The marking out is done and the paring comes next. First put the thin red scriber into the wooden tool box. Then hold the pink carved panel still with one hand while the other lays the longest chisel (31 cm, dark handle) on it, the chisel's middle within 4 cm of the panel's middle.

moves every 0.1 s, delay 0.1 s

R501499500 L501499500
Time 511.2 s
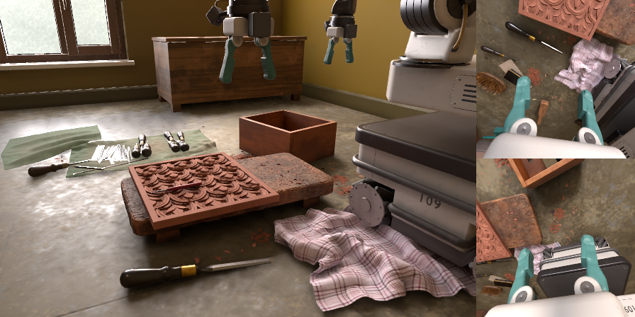C520 R577526515500600500588500548072e636437479 L507524400500600500588500547072e570427411

R501502500 L501502500
R500509500e500509500 L501509500e499509500
R500516500e500518500 L500516500e500518500
R500519500e501522499 L500518500e502522500
R501514500e501517499 L500514500e501517500
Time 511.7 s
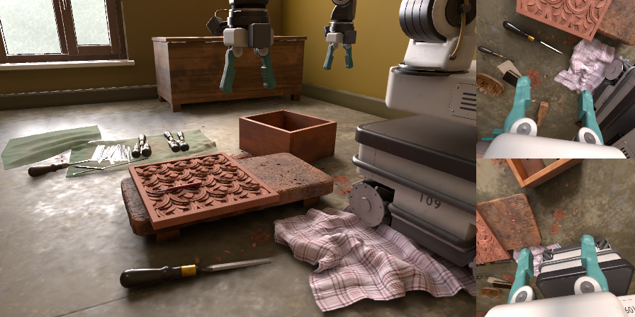C520 R577531515500600500588500548072e636441479 L507529400500600500588500547072e570431411

R501507500e500509500 L501507499e500509500
hold
hold
R500500499
hold
hold
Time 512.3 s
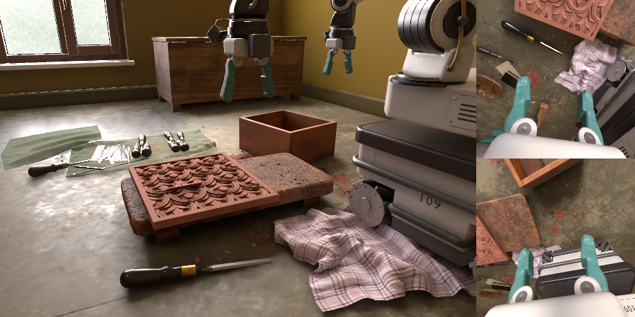C520 R577534515500600500588500548072e636445479 L507531400500600500588500547072e570435411

L496504504500496500500
L491509508500491500500
L485515513500486500500
L482519515500483501500
L480522517500481501500
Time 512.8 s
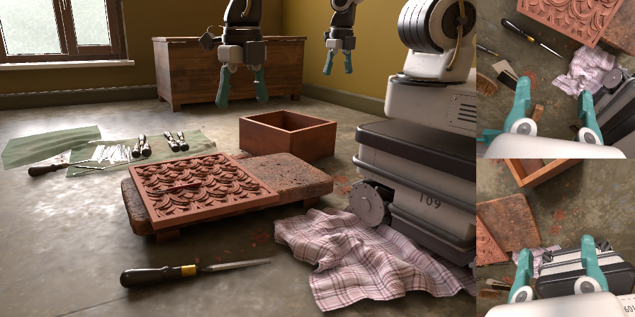C520 R577534515500600500588500548072e636445479 L503535403501600500582500557072e566437412

L479522518500480501500
L478522518500479501500
L479521518500479501460
L479522518500479501460
L479522518501480501460
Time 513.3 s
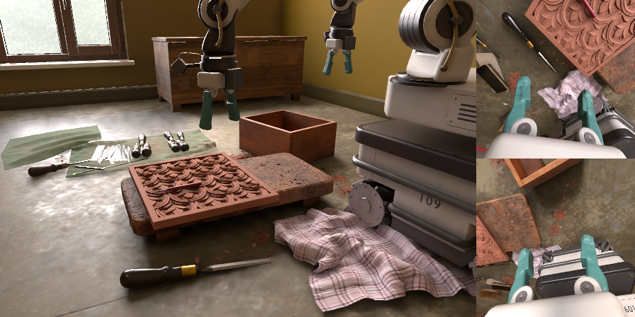C520 R577534515500600500588500548072e636445479 L492547412500600499557500582072e552444415

L479522518501480501500
L479521518500480501460
L478521518500480501473
L478522517500480501500
L479522518500480501500
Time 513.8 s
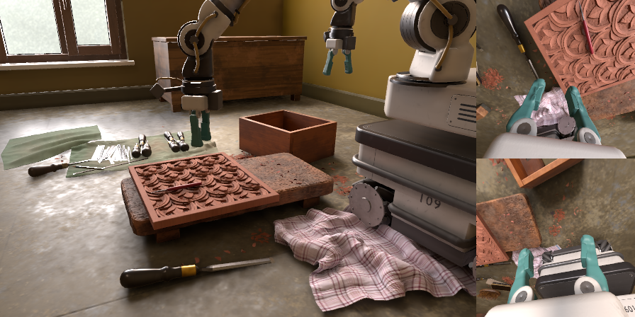C520 R577534515500600500588500548072e636445479 L481559421500600500524500597032e540456422

L479521518500480501500
L478521518500480501500
L478521518500479501500
L479522518501479501500
L479524518501480501500
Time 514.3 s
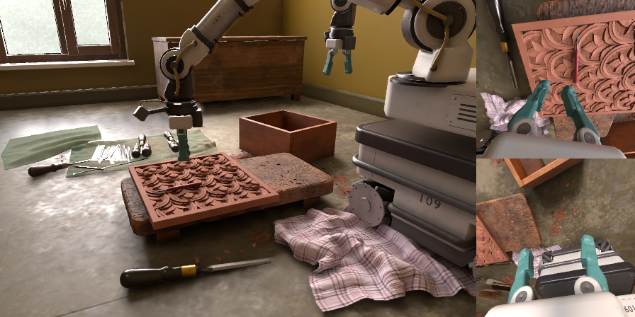C520 R577534515500600500588500548072e636445479 L470571431501600499488501599018e532471429

L480528516500482501500
L482533514500484501500
L489531509500489501500
L495523504
L498512502
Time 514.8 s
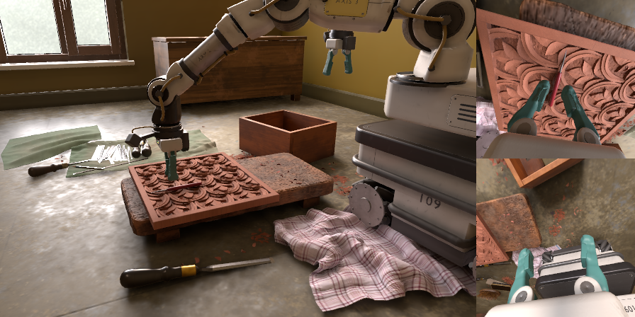C520 R577534515500600500588500548072e636445479 L461586438501600500460501591018e527492432

hold
hold
hold
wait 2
L500497499
hold
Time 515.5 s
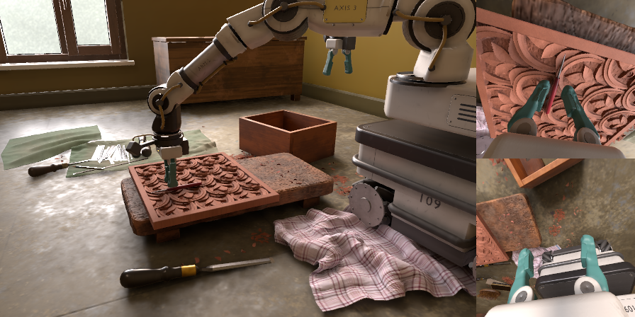C520 R577534515500600500588500548072e636445479 L461590439500600500459500591018e527495432

hold
hold
hold
L500501501
L500503501500499500500
L500504501
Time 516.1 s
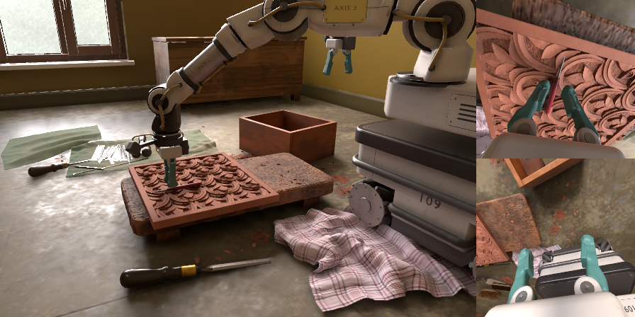C520 R577534515500600500588500548072e636445479 L460590439500600500459500591018e527495432

L500505501501499500500
L500505501
L500505500
L500504500
L500504500
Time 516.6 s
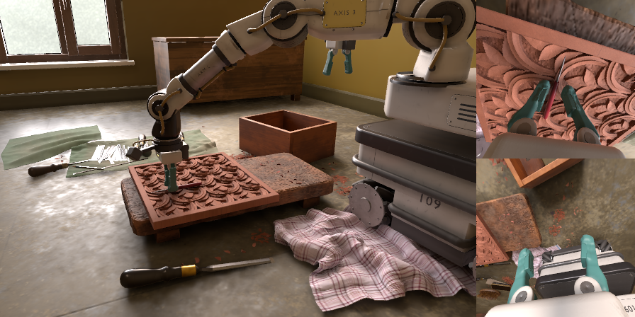C520 R577534515500600500588500548072e636445479 L460593439500600501458500591018e526498432

L500504500
L500505500
L500499500
hold
hold
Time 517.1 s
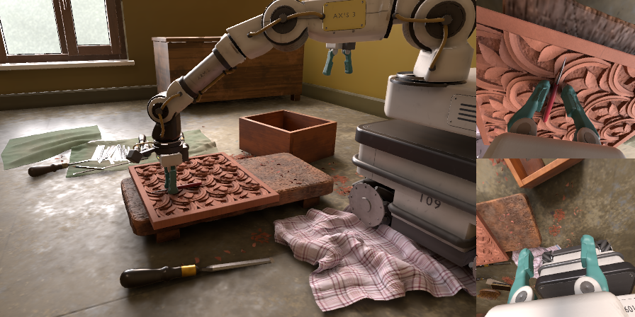C520 R577534515500600500588500548072e636445479 L460594439500600500458500591018e526500432

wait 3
L500499500500500500491
hold
hold
L500499500500500501500
hold
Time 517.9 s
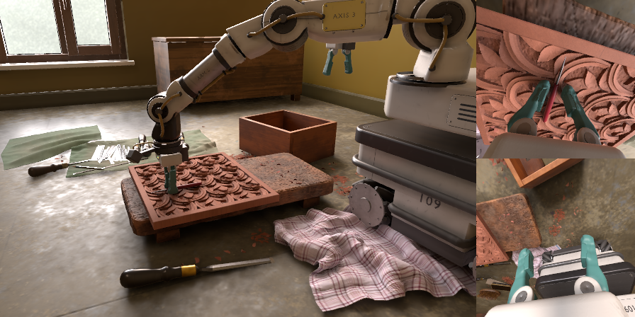C520 R577534515500600500588500548072e636445479 L460594439500600500458500591017e526500432

hold
hold
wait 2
L501499500500500500503
L501499500500500500503
L500499500500500500503
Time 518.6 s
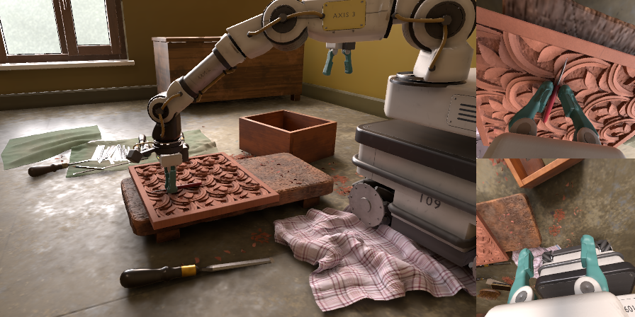C520 R577534515500600500588500548072e636445479 L460594439500600500458500591009e526500432

L500498500500500500503
L500499500500500500503
L500498500500500500495
hold
hold
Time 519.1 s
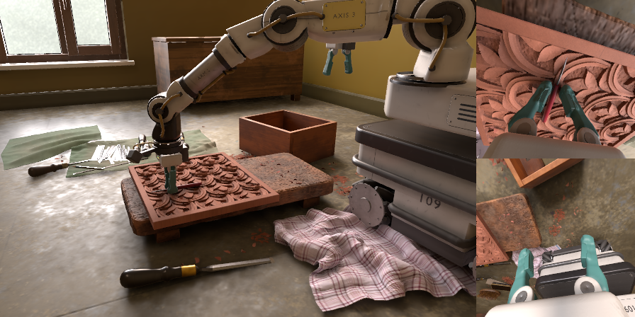C520 R577534515500600500588500548072e636445479 L460594439500600500458500591013e526500432

L501499500
L501499500500500500497
hold
hold
hold
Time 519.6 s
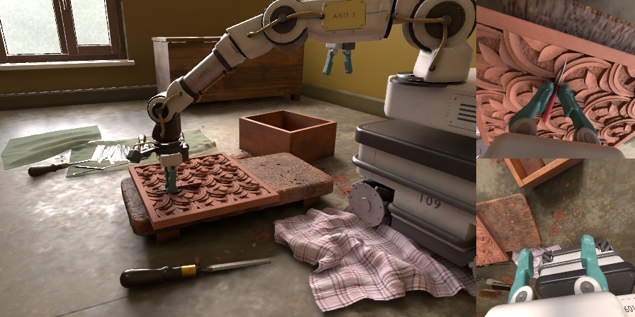C520 R577534515500600500588500548072e636445479 L460594439500600500458500591007e526500432

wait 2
R504499501 L500487500
R508499502 L501475501
R513499504 L506462509501500501500
R516499506 L513459518503499501500
R520499507 L522467531504498501500
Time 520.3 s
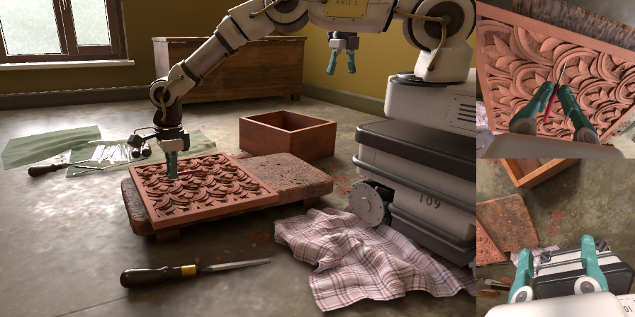C520 R581534516500600500588500548072e638444479 L462584441499600501458499591007e527491433

R524499508 L529481541505497500500
R526499508 L533491547506497500500
R526499509 L533495548507497501500
R526499509 L533496548507497501500
R527499509 L533496548507498501500
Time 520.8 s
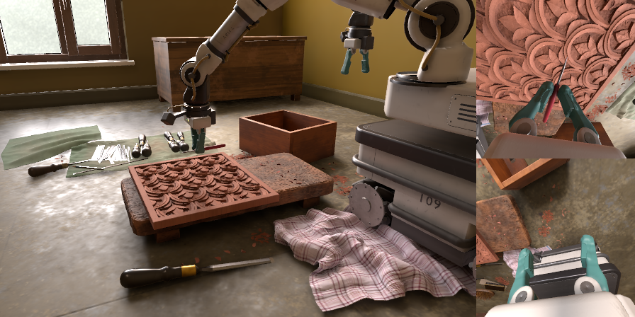C520 R593534521500600500588500548072e644440479 L477576463497599511453489588007e535474441

R527499509 L533496548507498501500
R527500509 L533496548507497501500
R526500509 L533496548506497500500
R524499508 L533496548506497500500
R519499506 L533497547507497501500
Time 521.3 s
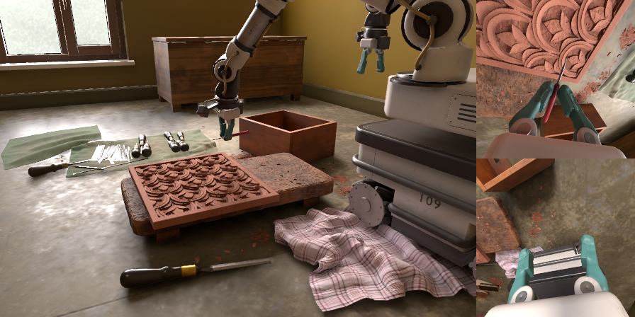C520 R607534525500600500588500548072e650438478 L494575488495597522449478583007e543468449

R516499505 L532496547507497501500
R511499504 L532496547507498501500
R508499502 L533496548507498501500
R504500501 L533496548507497501500
L533496548506497501500
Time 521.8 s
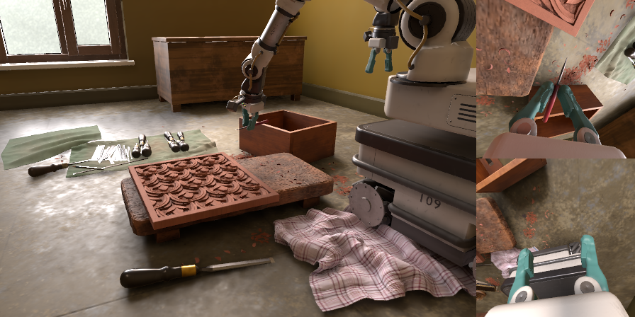C520 R613534527500600500588500548072e653437477 L511574513492594533446468578007e551466458

R500499500 L533496548506497502500
L533496548507497502500
L532496548507497501500
L532496547507498501500
L533496547507498501500
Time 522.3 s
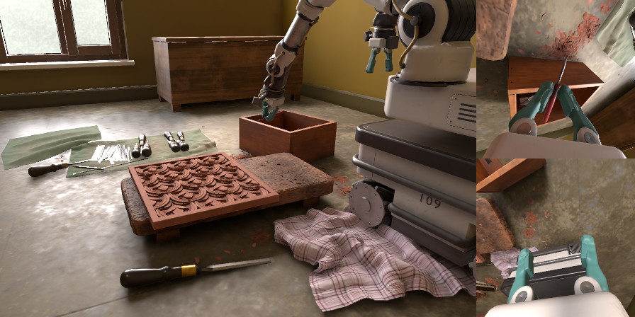C520 R613534527500600500588500548072e653437477 L528572538488590543442459571007e562469468

L532499546506497501500
L532504546505498501500
L529508542504499501500
L522510533503499501500
L515509522
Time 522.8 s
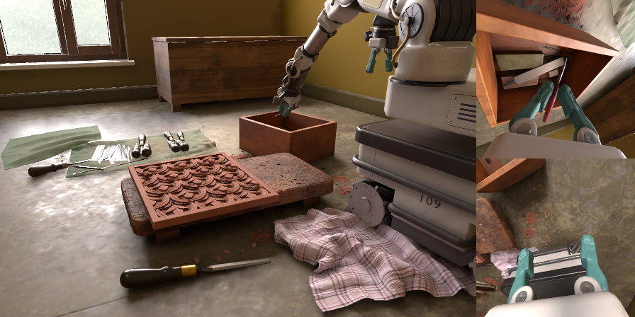C520 R613534527500600500588500548072e653437477 L544574561486586550441452565007e577480478

L507505510
hold
L499499500
hold
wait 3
L499499499
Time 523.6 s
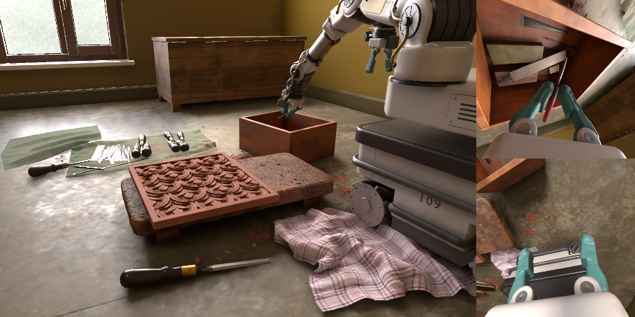C520 R613534527500600500588500548072e653437477 L546577565485585550441452564007e581486481

hold
hold
L500499500
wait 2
L499508499498500502500
L497519498496500503500
L496531497494500505500
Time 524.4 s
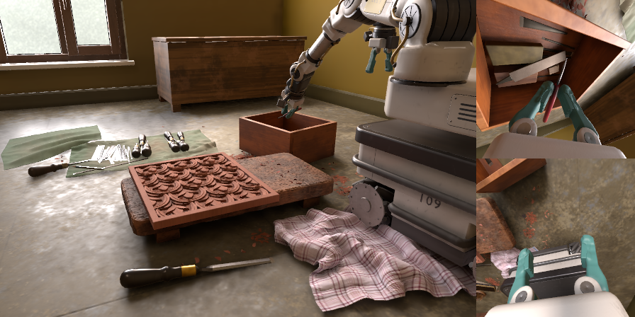C520 R613534527500600500588500548072e653437477 L546578565484585549441452565007e581488481

L495537497494500505500
L496540497495500504500
L498538498497500503500
L499531498
L500521499500500501500
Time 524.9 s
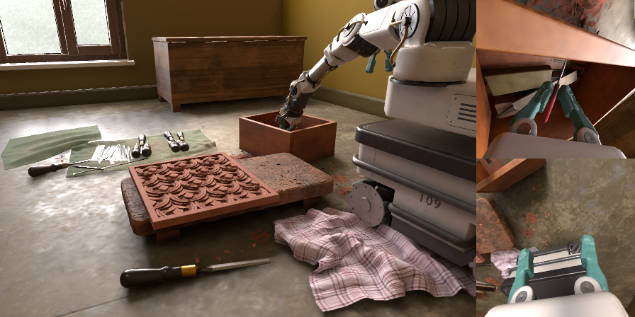C520 R613534527500600500588500548072e653437477 L544596563478589541444454569007e582508482

L500510499
hold
L500499500
hold
hold
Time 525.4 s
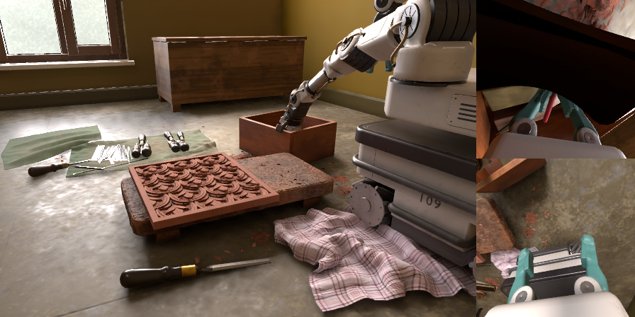C520 R613534527500600500588500548072e653437477 L544602563477588541445454569007e581515480

L500500500
L500502500
L500504500
L500505500
L500505499
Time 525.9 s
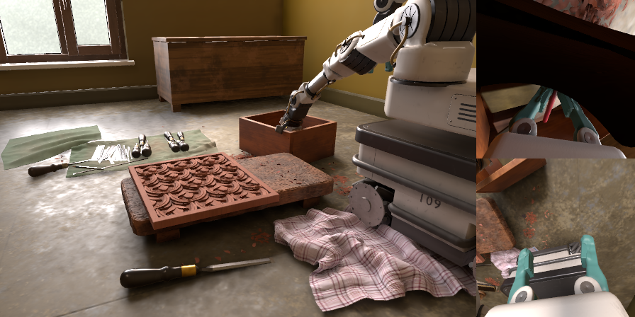C520 R613534527500600500588500548072e653437477 L544604563477588541445454569007e581517480

L500505499
L500503500500500500511
hold
hold
hold
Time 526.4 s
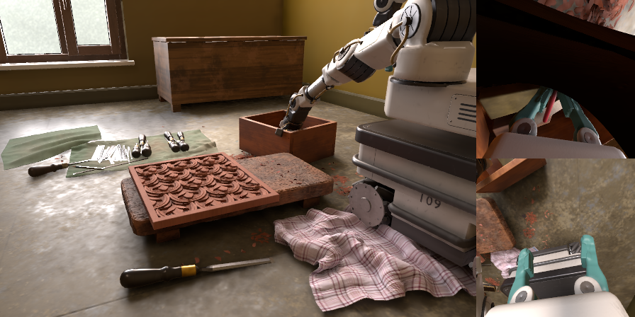C520 R613534527500600500588500548072e653437477 L544606563477589540444454569008e579521478

hold
hold
hold
L501498500
L501496500
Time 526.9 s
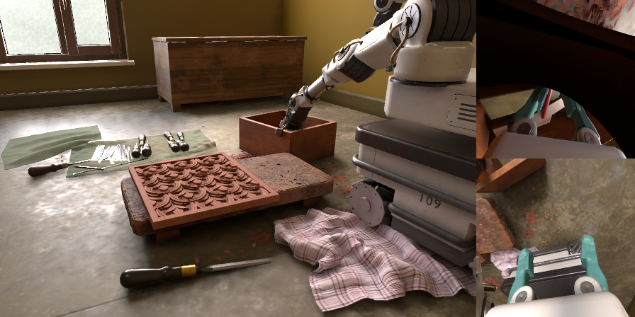C520 R613534527500600500588500548072e653437477 L544606563477588541445454569019e579521478

L500495499
L500495499
hold
hold
hold
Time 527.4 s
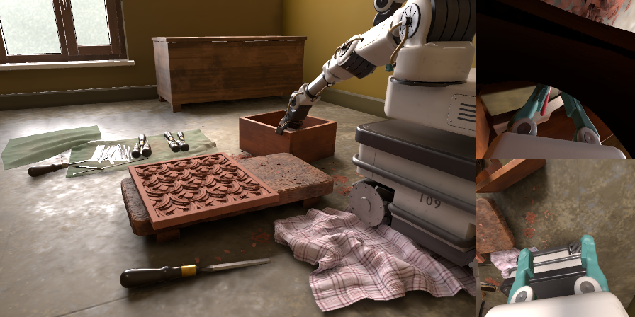C520 R613534527500600500588500548072e653437477 L544604563477588541445454569019e580519479

L499488500
L499475500
R501498499 L500459500
L501450499
L500444499
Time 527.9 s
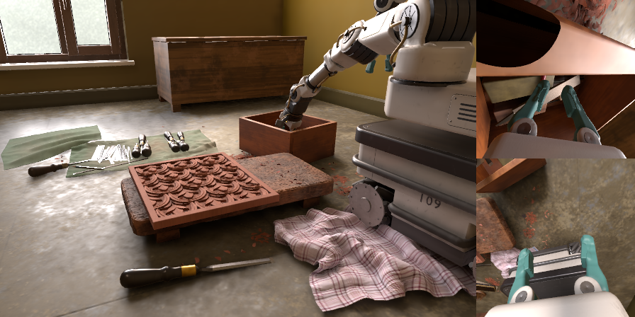C520 R613534527500600500588500548072e653437477 L544596563477588541445454569019e583507482

R499500499 L498444495
R495501497500500501500 L492452483498500500500
R490502493500500502500 L485463470497501500500
R484505488500500503500 L480479457496502499500
R479507485500500504500 L478492450495502499500
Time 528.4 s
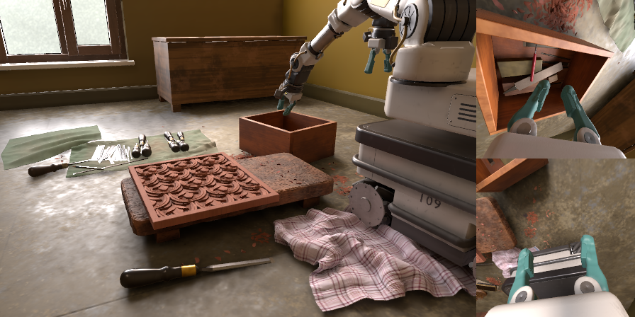C520 R611535526499600500588501548072e653437477 L541571557477589540445455570019e585480480

R475509482500501505500 L476499447494503500500
R472509480500501506500 L476500447494503500500
R471510479500501506500 L476500447495503499500
R471510479500500506500 L475500446495502499500
R471510479500500506500 L476501447495502499500
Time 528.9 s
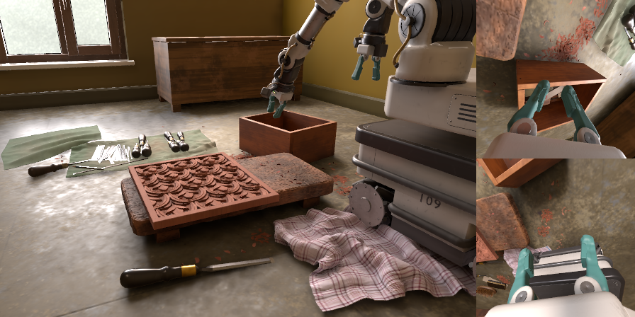C520 R598540517491600500588508546072e649438477 L529569531480592534449461577019e573465470

R471509480500501506500 L476501447495503500500
R470509479500501506500 L475501446495503500500
R471509479500500506500 L476500446495503499500
R471510479500500506500 L476500446495502499500
R471510479500500506500 L476500447495503500537
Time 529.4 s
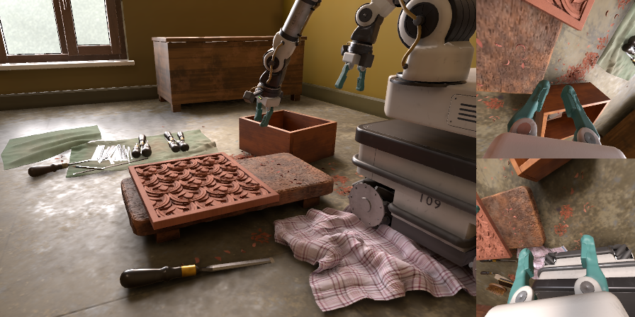C520 R583545506481598500587517546072e642441477 L517569504482595527453467582019e560457458

R471510480500501506500 L476501447495503500500
R471509480500501506500 L476501447495503499500
R471509480500501506500 L476500447495502499500
R471509480500500506460 L477499448495502500500
R471510479499500506460 L477499447495502500500
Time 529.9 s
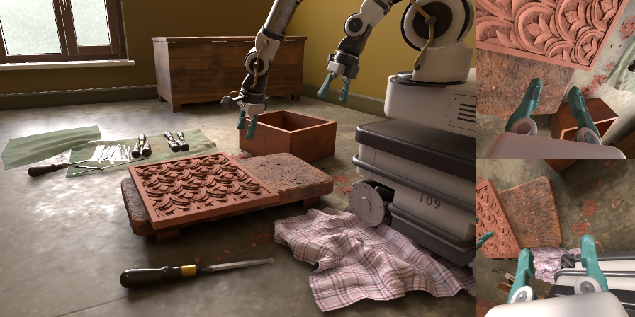C520 R568551496472596500586525545072e634445476 L505570477484597521457475587053e550454444

R471509479499500506460 L478500448496503500500
R470509479500501506500 L476500447496503500500
R471509480500501506500 L477500448495503500500
R472510480500500506460 L477500448495503500500
R471510480500500506468 L477499448495502500500
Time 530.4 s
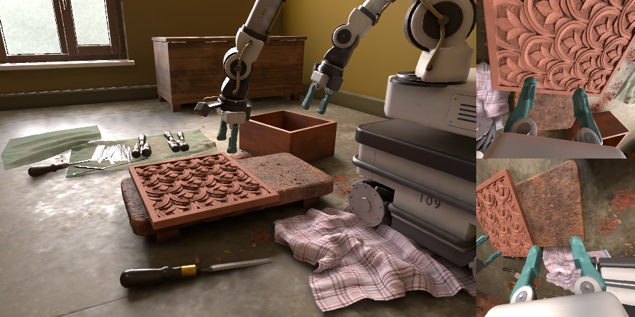C520 R552556485463593499584533544032e625452474 L493570450485598514461481590056e544455431

R471510481500501506500 L477499448495502500500
R472511481500501506500 L477499449495503500500
R472512481500500506500 L478500449496503500500
R472513481500500506500 L478500448496503500500
R472514481500500505500 L477499447495503500500
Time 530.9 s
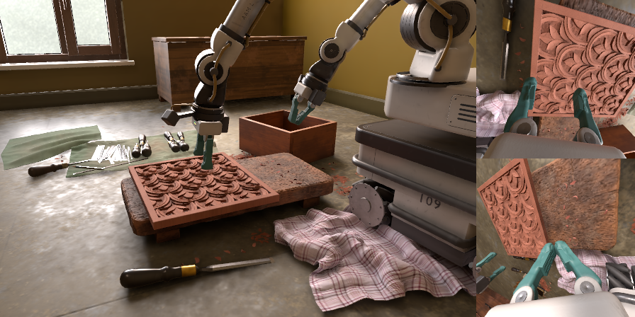C520 R537563475455589499580541543000e616461468 L481571423486599507466489593056e538459421

R473514482500501505500 L477500449495503500500
R473515481500501505500 L477503448495502500500
R473516482500500505500 L478509450496502500500
R474517482500500505500 L480521455496502501500
R475517483501500504500 L484533462497502501500
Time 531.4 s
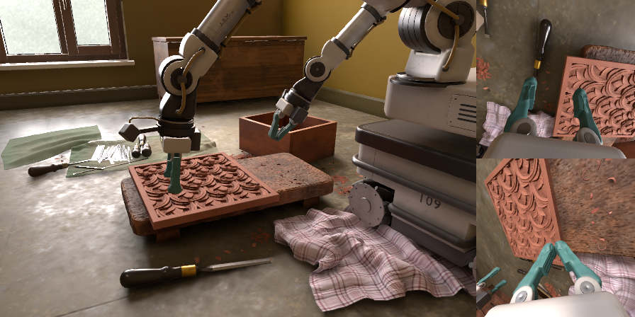C520 R523571465448585499577548542000e608474462 L469573396487599500471497596056e532468410

R478516485501500504500 L489542475497502501500
R481514487500500503500 L494546486
R486509491500501503500 L498539495
R491505494 L500527499
R496502498 L500513502
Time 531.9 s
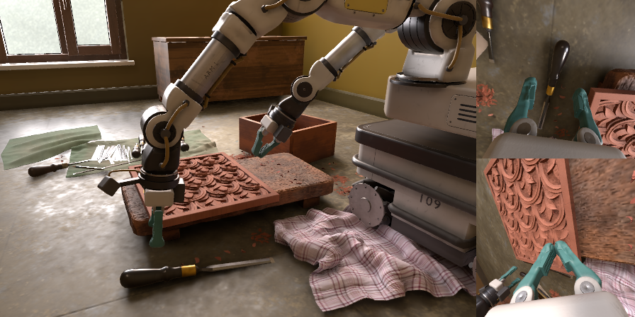C520 R512579457444583500575551542000e604488455 L464593384487599496473500596056e526488404

hold
hold
R500499500 L500499500
hold
hold
hold
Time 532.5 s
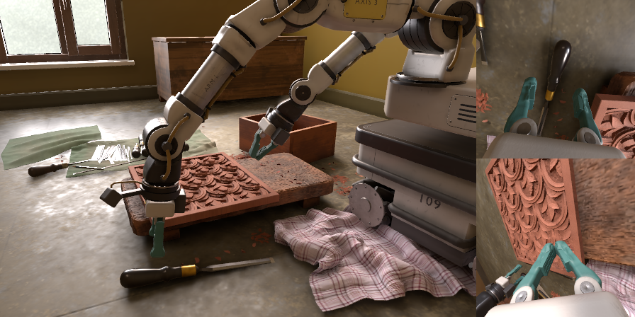C520 R511580457443582500575552542000e603490454 L464597384487599496473500596056e526492403

hold
R500498501 L501498501
hold
hold
R501499500
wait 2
R500502500 L500507500
R500505500 L499516501
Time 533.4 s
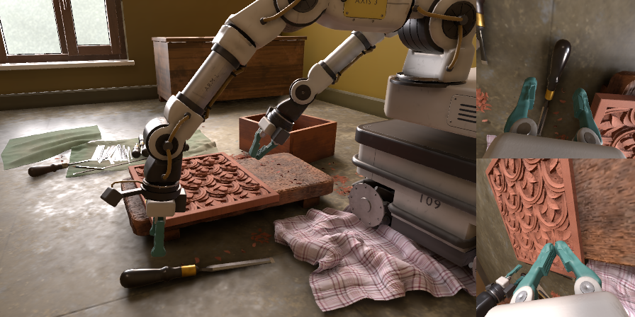C520 R511580457443582500574552542000e604490454 L464596384487599496473500596056e526491404

R500508500 L499526501500499500500
R499509499 L498530501
R499510499 L499530500
R500510499 L500526500
R500510500 L500520500
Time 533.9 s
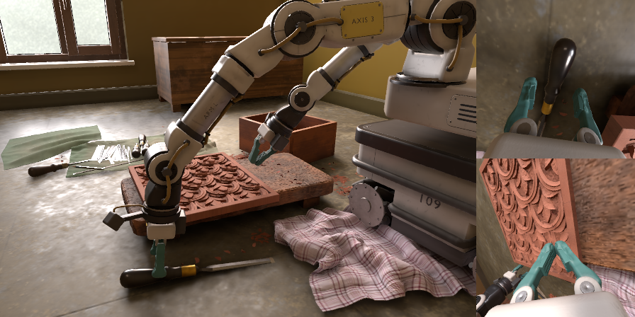C520 R511584457443582500575552542000e603494454 L463609385487599496472500596056e525505403

R499510499499499500500 L500515501500500500460
R500510499 L500507500500500500460
R500508499 L500502500500500500460
R500506500
R500505500 L501499500500500501461
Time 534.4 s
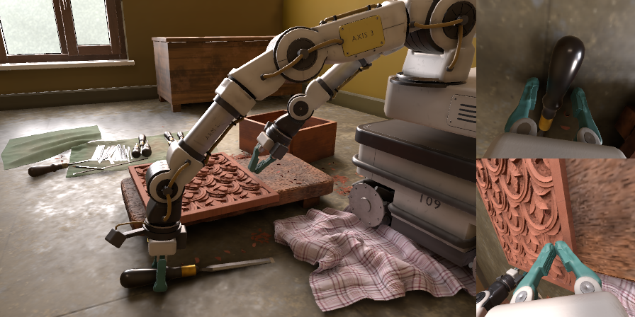C520 R511590456443582499574552542000e603500455 L463616385487599496472500596039e527513403

hold
R500500500
hold
hold
hold
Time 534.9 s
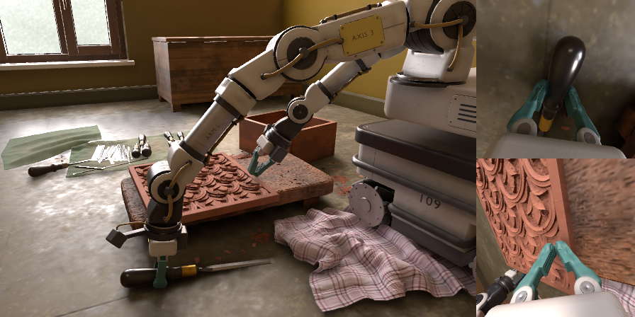C520 R510591456443582499574552542000e603502455 L463616384487599496472500596023e527513403

hold
R500500500
R500501500
R501502500
R501503500
R500503500
R500503500
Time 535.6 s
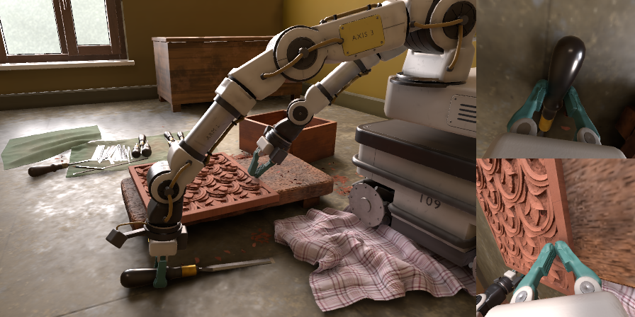C520 R511593456443582499574552542000e603503455 L463616384487599496472500596023e527513403

R500503500
R501503500
R501504500
hold
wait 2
L500496500
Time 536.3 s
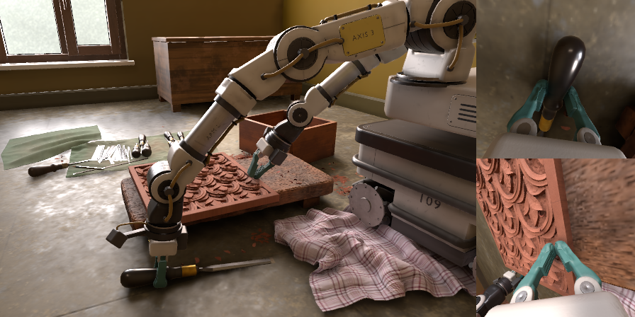C520 R510593456443582499574552542000e603504455 L463616384487599496472500596023e527513403

R501503500 L500487500
L500474500
R501502500 L500459500
L500447500
L499440500
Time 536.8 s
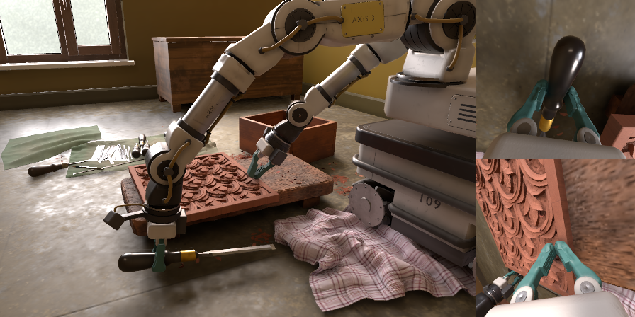C520 R510593456443582499574552542000e603504455 L463605384486599496472500596023e525502403

L499441501500499499500
R502503500 L498447505501494499500
L496455510501488499500
L493472515500484499500
L492487518500481500500
